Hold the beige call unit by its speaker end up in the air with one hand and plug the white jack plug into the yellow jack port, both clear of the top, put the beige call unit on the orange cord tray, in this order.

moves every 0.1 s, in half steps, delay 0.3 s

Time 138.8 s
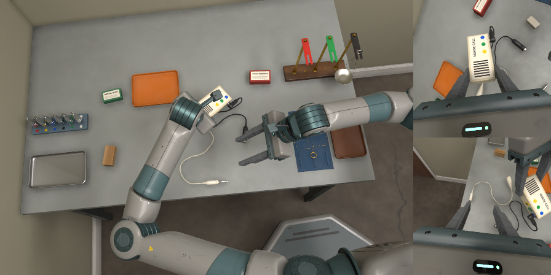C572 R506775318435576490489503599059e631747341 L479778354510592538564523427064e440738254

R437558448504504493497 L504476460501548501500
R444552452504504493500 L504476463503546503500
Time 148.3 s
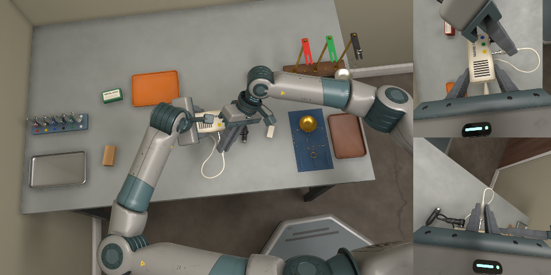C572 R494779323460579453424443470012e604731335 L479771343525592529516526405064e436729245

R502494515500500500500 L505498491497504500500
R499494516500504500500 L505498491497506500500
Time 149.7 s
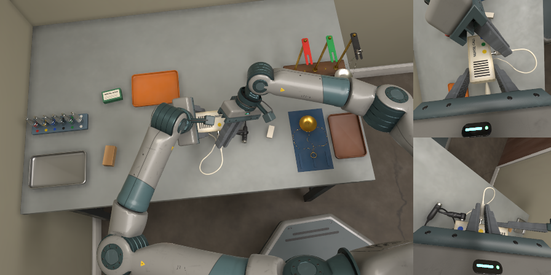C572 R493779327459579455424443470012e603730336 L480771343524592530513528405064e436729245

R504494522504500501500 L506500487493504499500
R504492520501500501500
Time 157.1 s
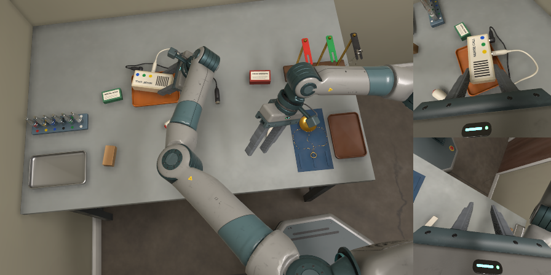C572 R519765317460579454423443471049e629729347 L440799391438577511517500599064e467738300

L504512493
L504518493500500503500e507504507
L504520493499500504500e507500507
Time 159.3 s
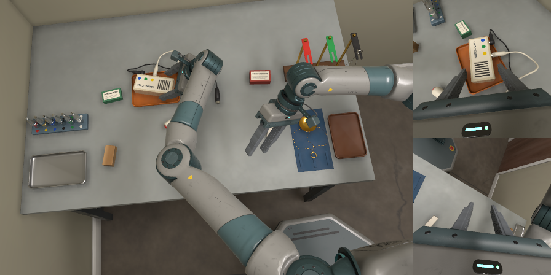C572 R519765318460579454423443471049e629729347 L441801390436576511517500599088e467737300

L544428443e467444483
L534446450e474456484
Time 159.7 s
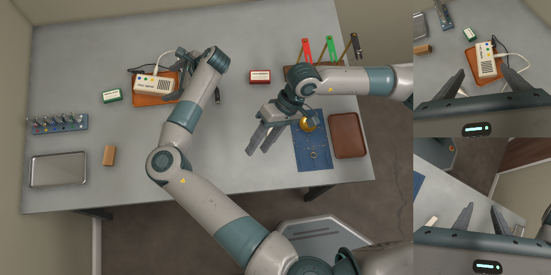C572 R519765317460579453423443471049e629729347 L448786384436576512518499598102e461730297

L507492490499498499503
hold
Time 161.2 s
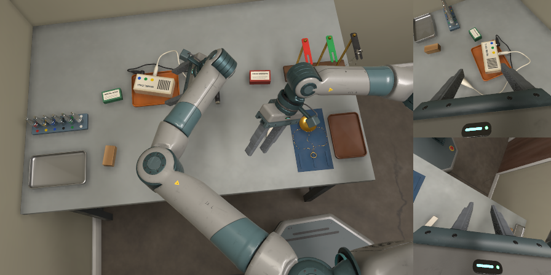C572 R519765317460579454423443471049e629729347 L451781378436576511517500598105e457724294

done
